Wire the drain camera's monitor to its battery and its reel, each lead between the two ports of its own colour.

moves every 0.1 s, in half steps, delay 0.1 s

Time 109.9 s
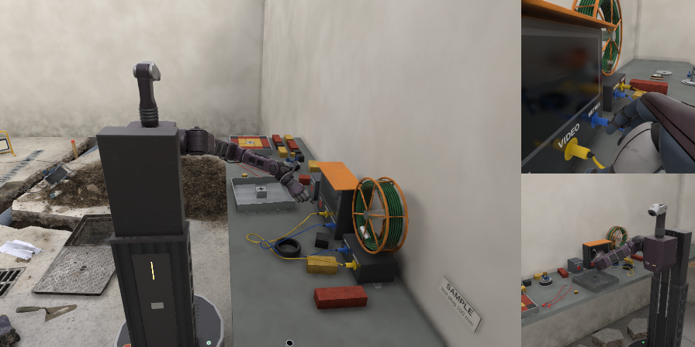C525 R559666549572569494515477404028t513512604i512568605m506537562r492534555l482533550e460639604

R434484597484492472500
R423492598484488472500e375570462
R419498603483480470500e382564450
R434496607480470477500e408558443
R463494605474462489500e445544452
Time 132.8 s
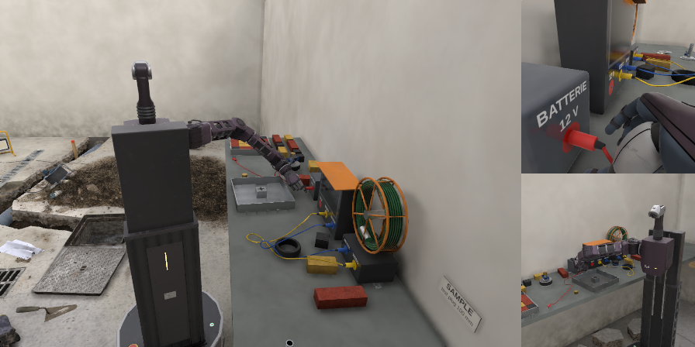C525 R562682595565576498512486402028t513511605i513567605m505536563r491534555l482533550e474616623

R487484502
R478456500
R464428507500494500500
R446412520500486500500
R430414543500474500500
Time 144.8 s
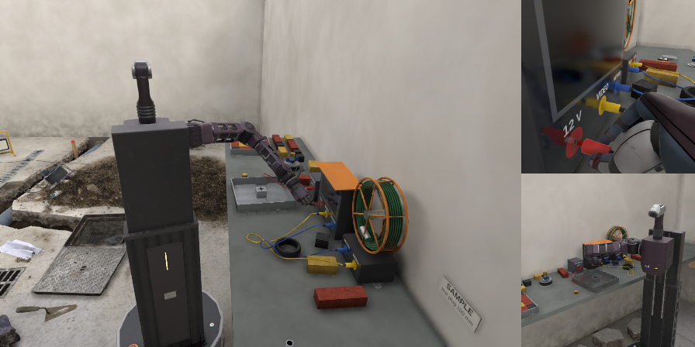C525 R568681558565576498514486402005t514526605i513549606m506537554r492535548l481534544e487618612

R507500503
hold
Rt501511496i502489496
Rt501512496i502488496l501501499
Rt501514496i502486495m500500499r500501499
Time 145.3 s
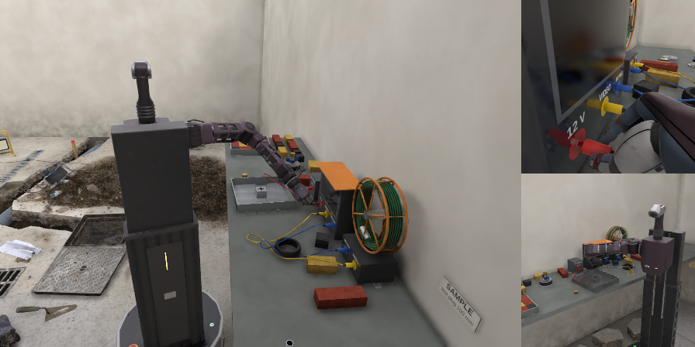C525 R569681558565576498514486402004t513526605i513549606m506537554r492535548l481534544e487618612

Rt502515495i503485494
R504500502t503523491i504477489
R506498506t504529487i506471485
R510498508t504529486i505471484
R513500508
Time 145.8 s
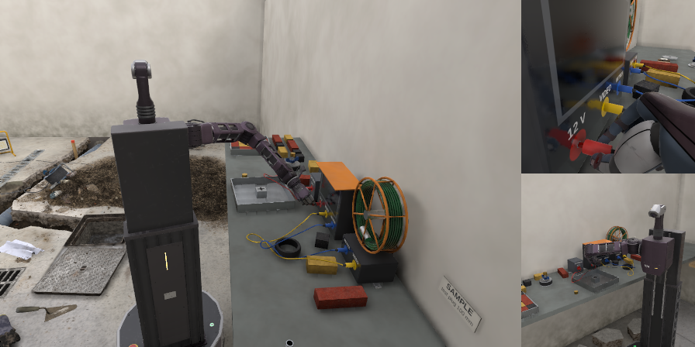C525 R569681558565576498513486402003t512528604i514549606m506537553r492536547l482535543e488617611

R513502508
Rt506528487
hold
hold
R512508511
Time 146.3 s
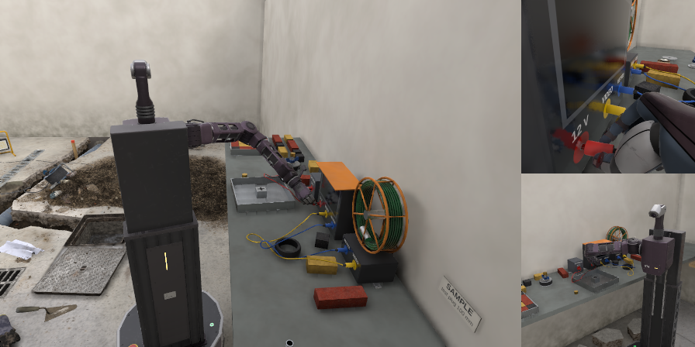C525 R570680558565576498513486402002t511529604i513549606m506537553r492536547l482535543e488617611

R514512515t508527487
R514512515
hold
hold
hold
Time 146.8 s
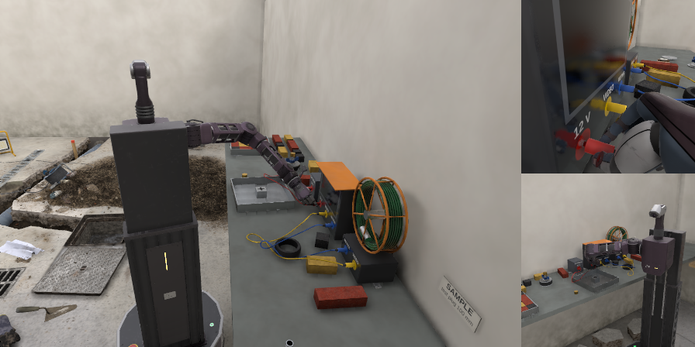C525 R570681559565576497513486402002t512529604i513550606m506537553r492536547l482535543e488618610

R504504507t504514495i503484494
R498504504t499500500i500499500
R489504502t499498500i499502500
R481502500500500500500t499496500i499504500
R473502499500502500500t499494500i499506499m500500502r500500501l500499501
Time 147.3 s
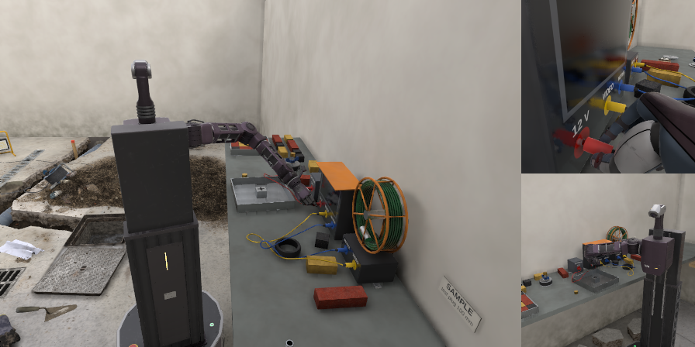C525 R569682559565576498514486402005t512527604i513552606m506537553r492536547l482535543e487618612

R472498497t500494500i500505499m500498503r500500503l501498502
R482498498500502500500t501498500i500503499m500499506r500499504l500498504
Ri500500499m500500503r500497504l500499503
Ri500499500m500500502r500498505
Rm500500502l500500501
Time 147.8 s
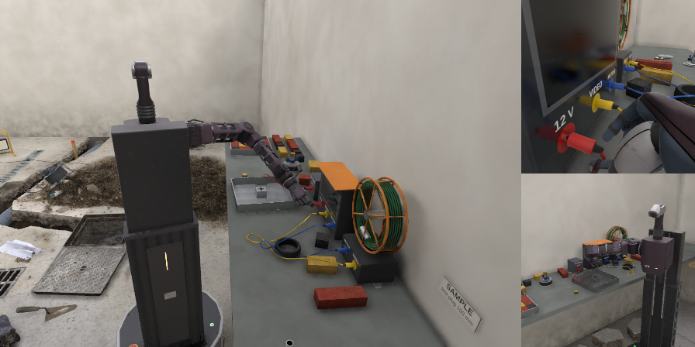C525 R565682558565576497512486402012t512522604i513557605m506536558r492534552l482533546e485618614

Rl500500501
R499502503t500504500i500495500m499500504r500500502l500500503
R502506503
R504506502i501495500
Rt500503500i501495500m500501501
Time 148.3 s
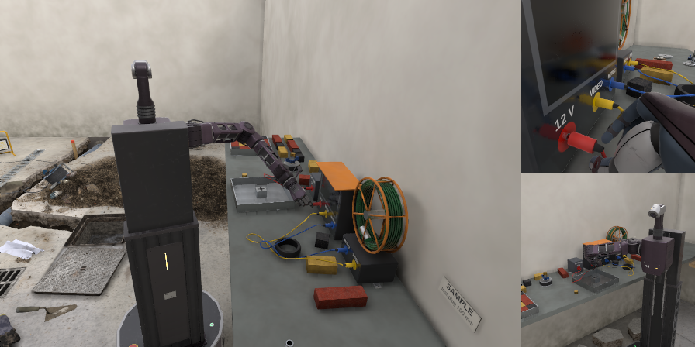C525 R565683558565576497512486402006t513526604i513552605m505536562r492534556l482533549e485619613

Rt500503500i501495500
Rt500503500i500495500
R499500503t500503500i500495500
R506498506t500503501i501494500
R512498507t500504500i500499499
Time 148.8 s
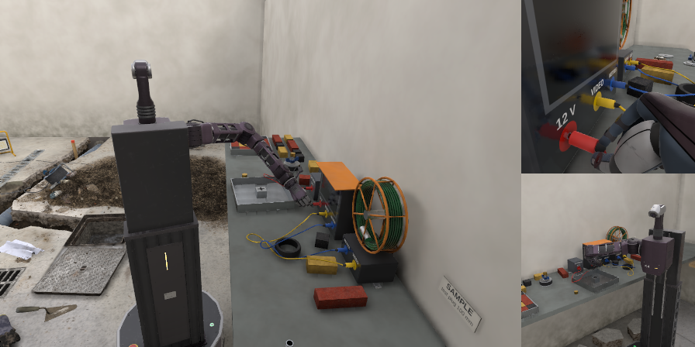C525 R565683558565576497512486402001t513529604i513547606m505537562r492534556l482533550e485619613

R515498509t500501500i501496499
R519500511t501510497i502486496m500500499r500500499
R521502510t503518493i504477491m500500497r500500497l500500498
R519504507t506524490i505471487l501500498
Rt508524490m500500497
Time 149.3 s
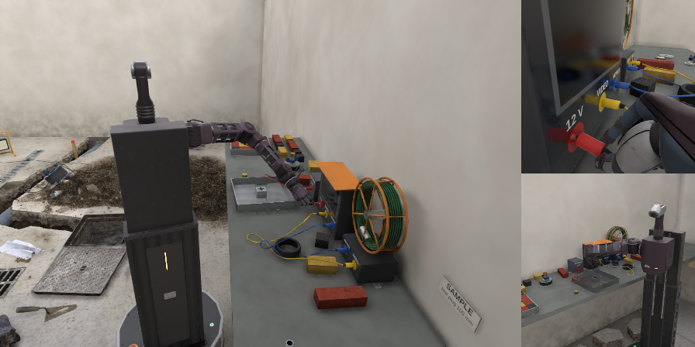C525 R567682559565576497512486402000t507530604i513548607m505537560r492534554l482533549e487618612

R514502507m500500497r500500498l501501498
R514502507i505472487r500500498l500500498
Rm500500497r500500498
Rl500500499
R505502504t508516494i504480491m501500500
